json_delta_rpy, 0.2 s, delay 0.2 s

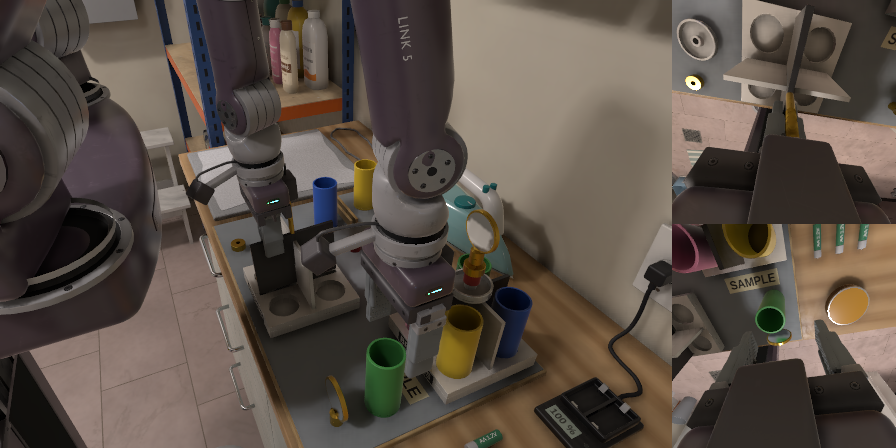R 353 -259 1048, 0 1 -100, 0 -100 -1, 75. L 292 5 1008, 4 0 -100, 0 -100 0, 5. Base. Camera 152 -543 1439, 34 74 -58, 91 -42 -1

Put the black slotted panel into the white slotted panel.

{"right": {"position": {"x": -0.5, "y": 0.2, "z": 0.2}}, "left": {"position": {"x": -0.5, "y": 0.1, "z": -1.2}, "rotation": {"roll": 0.0, "pitch": 1.3, "yaw": 0.0}, "grip": 0.00}}
